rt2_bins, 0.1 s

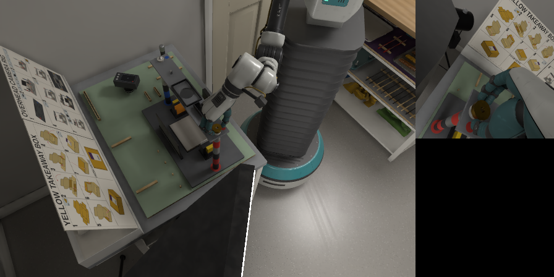R 590 -318 1108, 0 0 -100, 69 -72 0, 30, tips 16 24 124, 23 68 125, 7 70 125, -9 41 57, -22 41 52. Base. Camera 1141 -214 1948, -51 -12 -85, -22 97 -1

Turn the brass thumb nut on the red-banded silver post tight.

0 128 128 128 127 128 170 172 128 128 128 128 128 128 128 128 128 128 128 129 128 128 129 128 128 128
